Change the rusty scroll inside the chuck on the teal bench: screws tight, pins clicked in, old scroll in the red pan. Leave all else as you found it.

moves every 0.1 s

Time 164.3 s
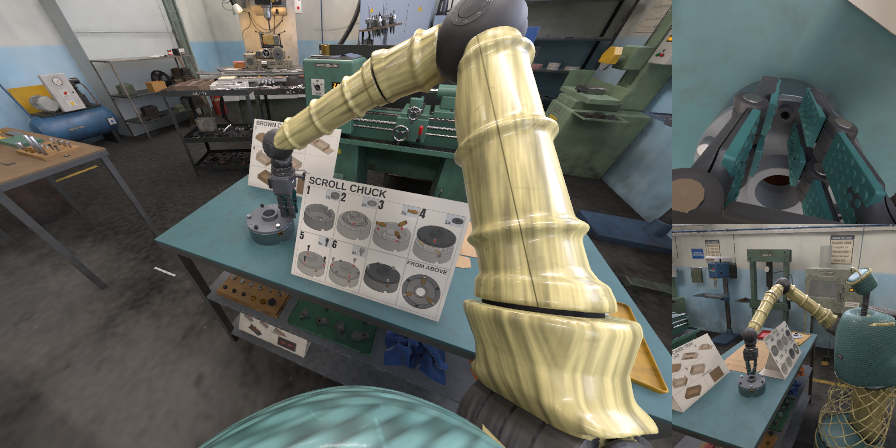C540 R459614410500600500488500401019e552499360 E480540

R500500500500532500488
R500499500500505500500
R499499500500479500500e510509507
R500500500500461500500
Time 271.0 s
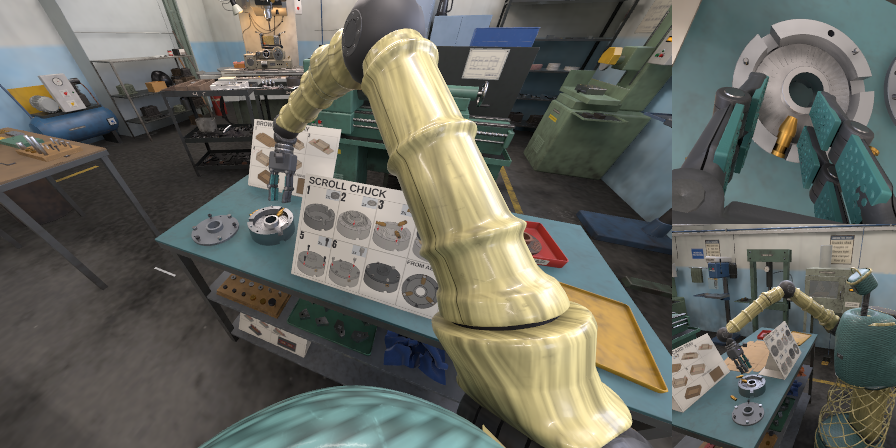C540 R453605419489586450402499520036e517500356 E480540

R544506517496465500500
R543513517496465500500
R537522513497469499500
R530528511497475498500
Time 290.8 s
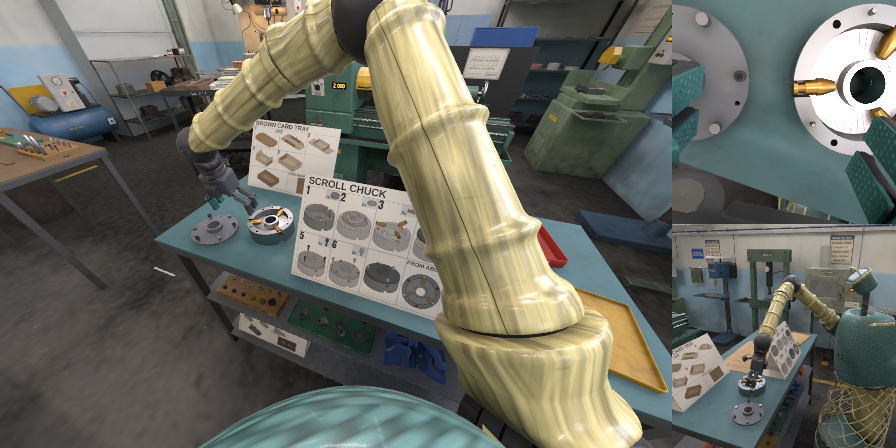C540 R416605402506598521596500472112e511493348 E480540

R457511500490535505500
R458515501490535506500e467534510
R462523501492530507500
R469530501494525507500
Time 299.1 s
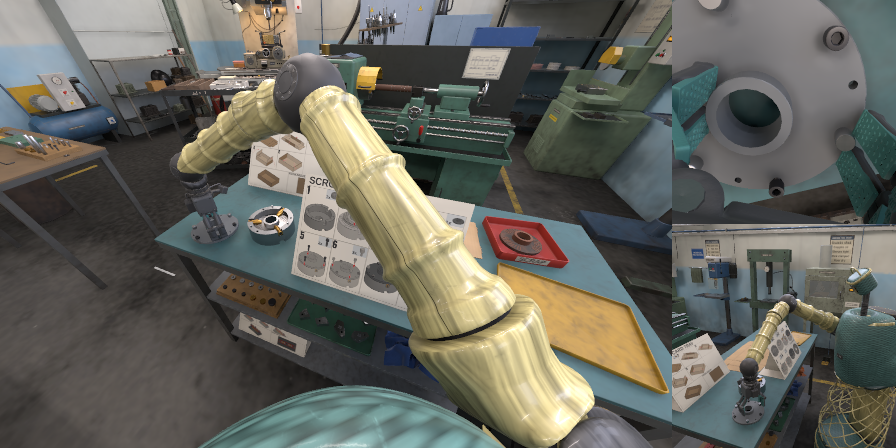C540 R393628402500600499558499419100e490517355 E480540

R500485500
R500486499
R500488499
hold
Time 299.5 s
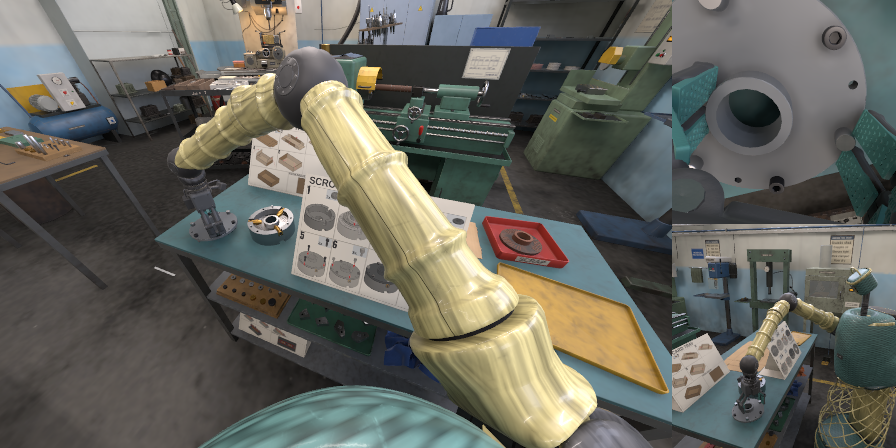C540 R393625402500600499558499419099e491515354 E480540

hold
R500494500
hold
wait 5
R500490499
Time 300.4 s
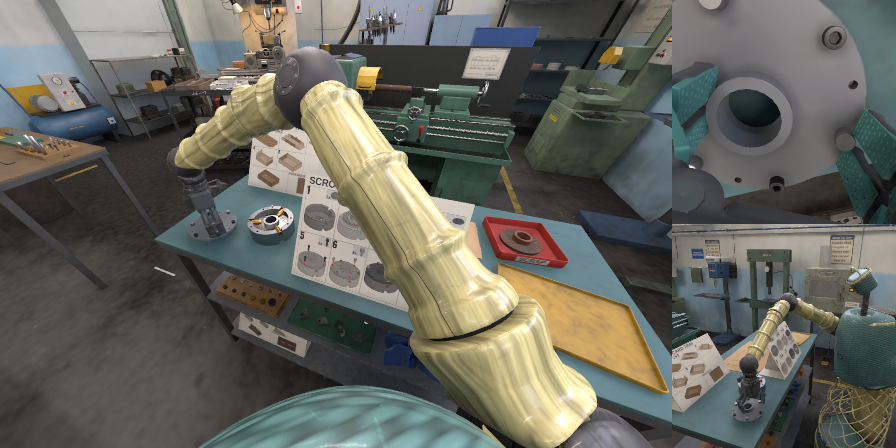C540 R393624402500600499558499419099e491515354 E480540

R500484499
R500477500
R501472500
R504467499
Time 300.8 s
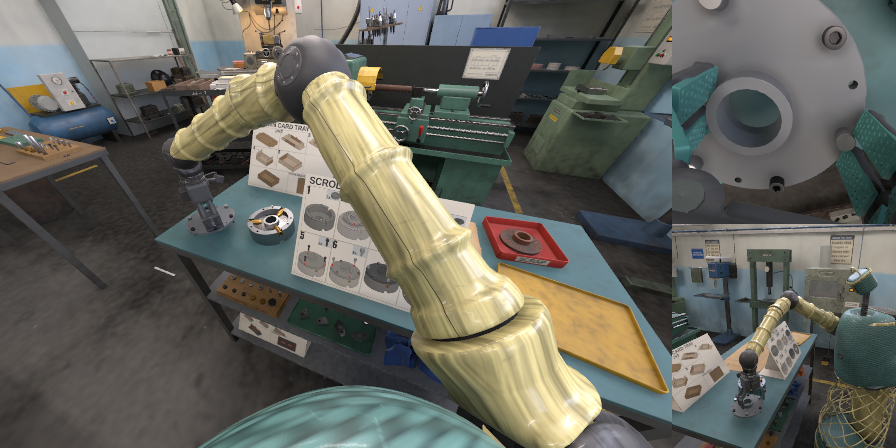C540 R393616402500600499559499419099e492512352 E480540

R509465499e515481495
R522468500e525477497
R536475500e533474499
R544484500e538474500
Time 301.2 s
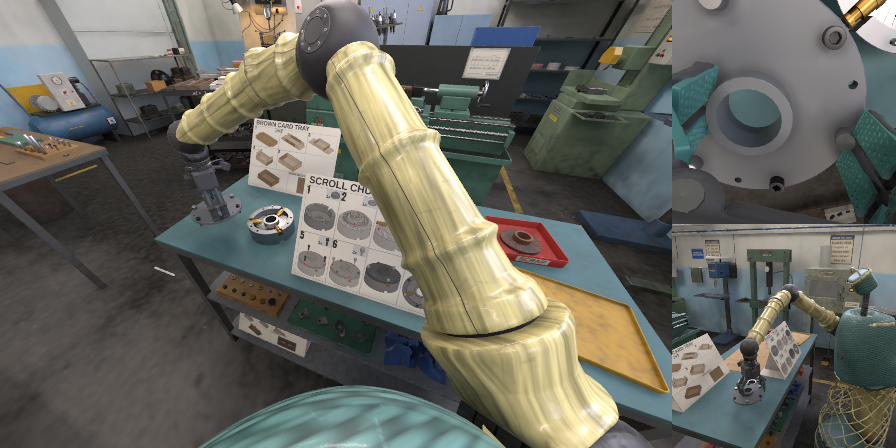C540 R404606402500600499559499419099e501503352 E480540

R546489500501500500500e539476500
R546492500
R546493500
R546494500
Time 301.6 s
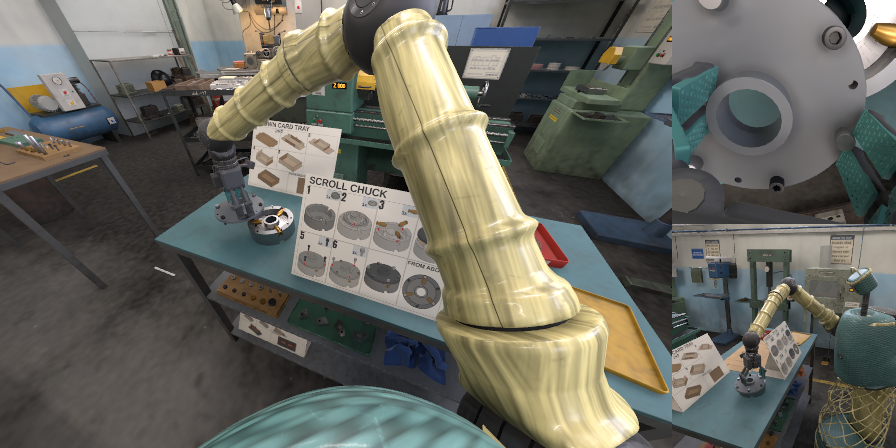C540 R422606403500600500559500419099e517495352 E480540

R545494500
R542497500
R536500499
R528505499
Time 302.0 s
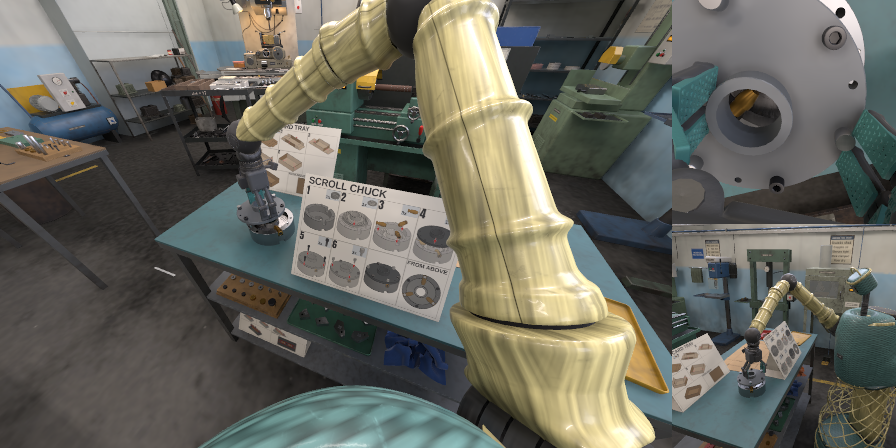C540 R441607403500600499559499419099e531490352 E480540

R520507500
R511508500
R505507499
Re504501501
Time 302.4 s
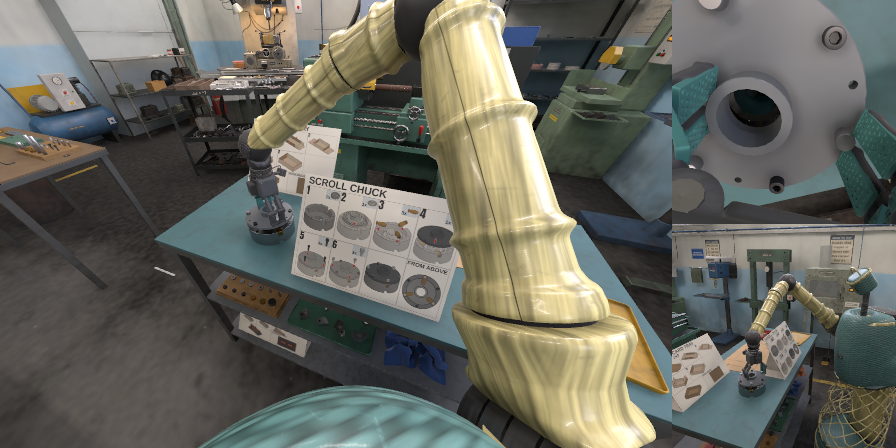C540 R446613403501600499559499419099e534491353 E480540

R500496499
R500494499
hold
hold
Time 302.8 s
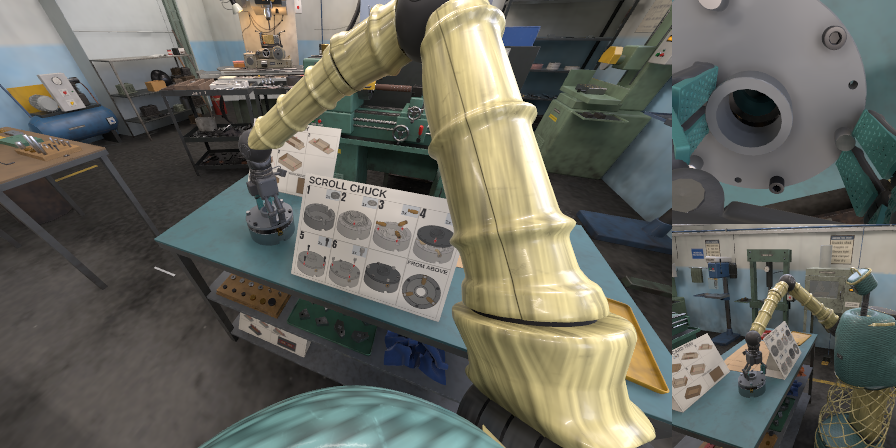C540 R446613403501600499558499419099e535492354 E480540

hold
hold
hold
hold
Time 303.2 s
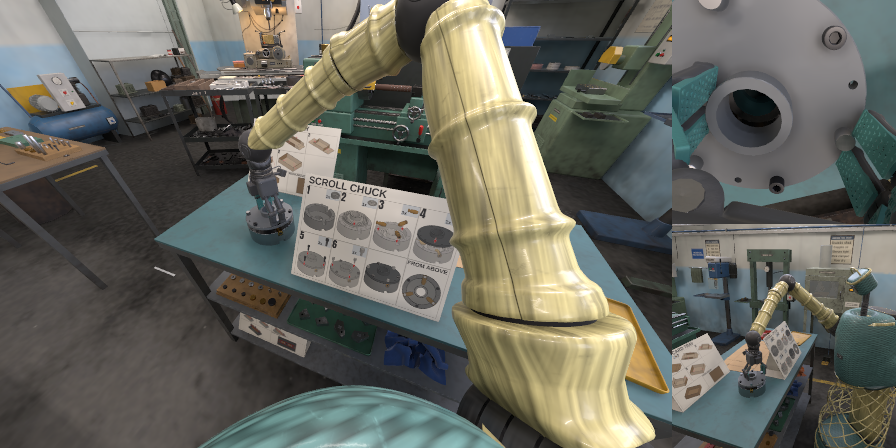C540 R446613403501600499559499419099e535492354 E480540

R499495499502500501500
R499497500503500502500
R499498500
R500498499
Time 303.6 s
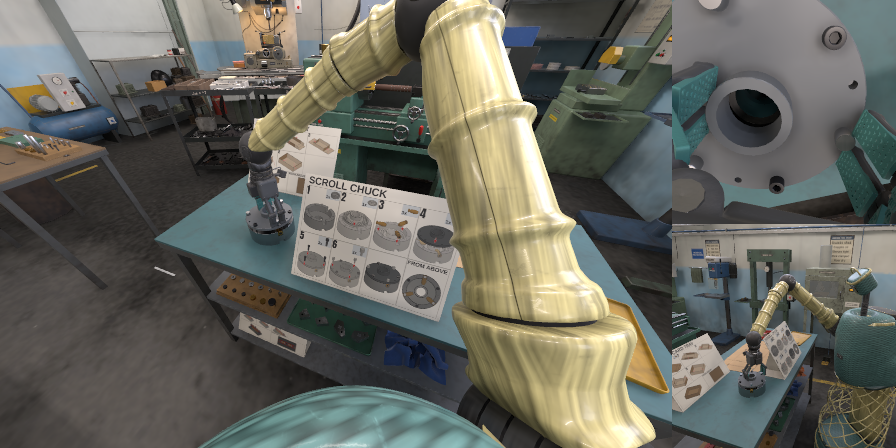C540 R445614404499600501559501419099e534492353 E480540

R500499499
R500500499501499501500
R500500499
R500500499501500501500
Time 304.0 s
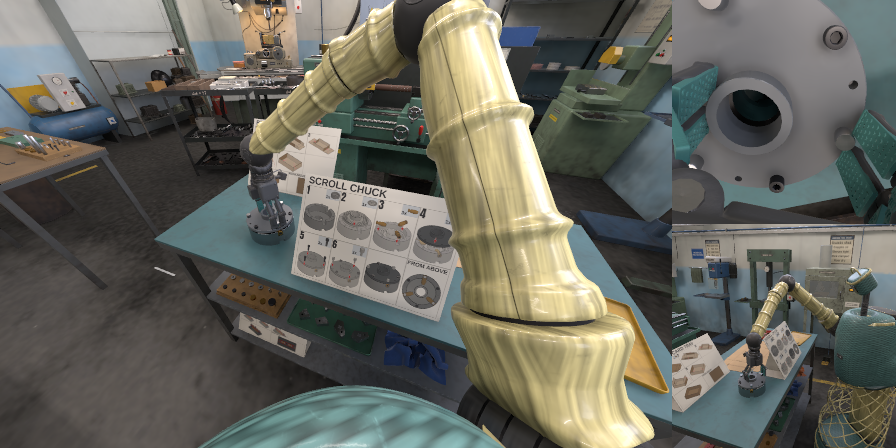C540 R445616404499600501559501419099e534492354 E480540

R500501499
R500501499
R500499499500500500500
hold
hold
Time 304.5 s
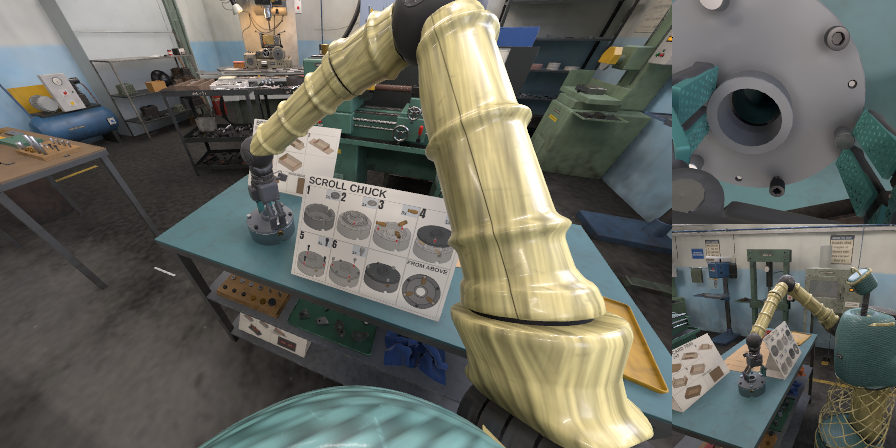C540 R445617404499600501559501419099e534493355 E480540

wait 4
R500499499501500501513
hold
hold
hold
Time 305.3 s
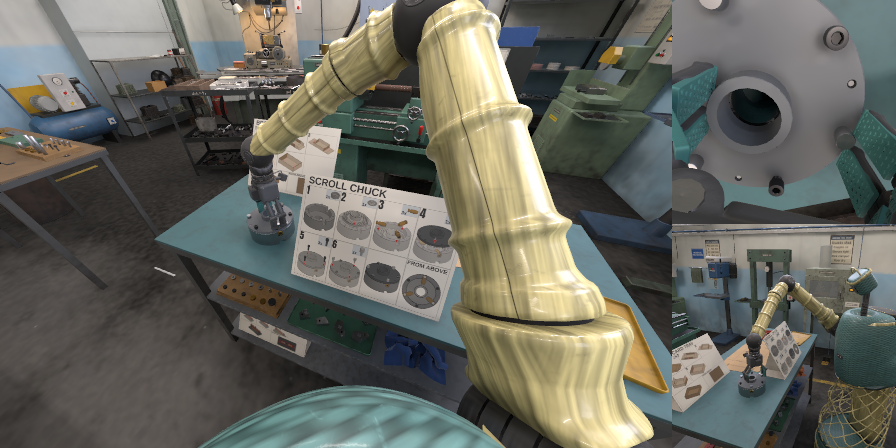C540 R445617404499600501559502419105e534493355 E480540

hold
hold
hold
hold
hold
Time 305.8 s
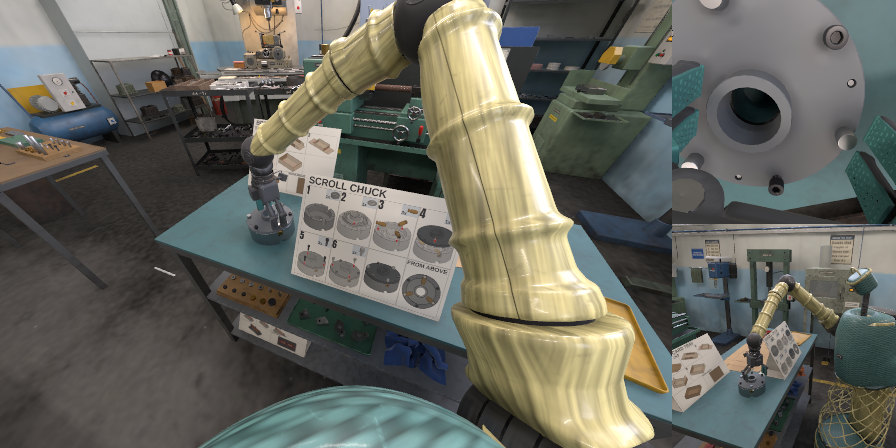C540 R445617404498600502559503419112e534492354 E480540

R500493500500487500500
R500486500500472499500
R504481501501460499500
R507480502500452500460
